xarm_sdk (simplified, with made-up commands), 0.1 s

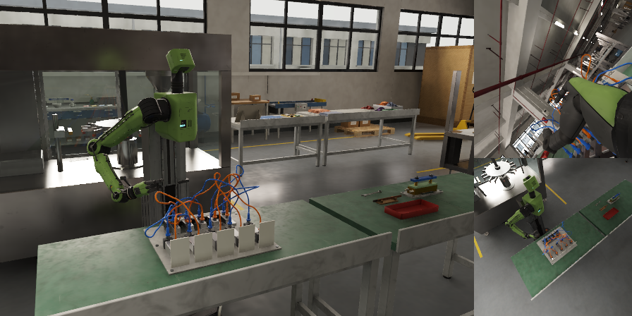R 207 -196 1085, 27 94 22, 90 -33 28, 39, tips 14 10 115, 15 84 117, 6 43 74, -10 40 66. Base. Camera 1766 -1035 1629, -74 62 -24, 64 77 1
arm.set_servo_cartesian([207.0, -196.3, 1084.8, 51.8, -68.8, -159.7])
arm.set_gripper_position(348)
arm.move_thumb(14.4, 9.6, 115.0)
arm.move_index(15.3, 84.4, 116.5)
arm.move_middle(6.3, 43.3, 74.1)
arm.move_ring(-10.0, 40.1, 66.2)
base.move(0.0, 0.0, 0.0)

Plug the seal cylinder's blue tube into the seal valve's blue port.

arm.set_servo_cartesian([173.9, -191.0, 1105.8, 46.8, -60.1, -156.2])
arm.set_gripper_position(354)
arm.move_thumb(14.6, 8.8, 115.0)
arm.move_index(15.2, 84.3, 116.8)
arm.move_middle(6.3, 43.1, 74.1)
arm.move_ring(-10.0, 40.4, 65.6)
base.move(-0.1, 0.0, 0.0)
